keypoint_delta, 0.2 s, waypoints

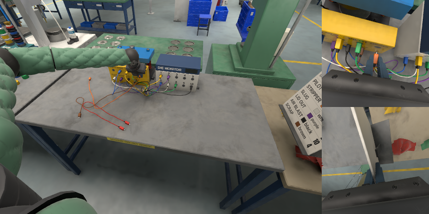R 686 289 428, -20 98 4, 96 20 -20, 4. L -139 555 848, 10 86 49, 98 0 -21, 12. Base. Head 19 45. Camera 669, 0 71 71, 100 0 0

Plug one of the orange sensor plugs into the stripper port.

R501497500503501499494500501 L501500502488500502511500497 B500500500
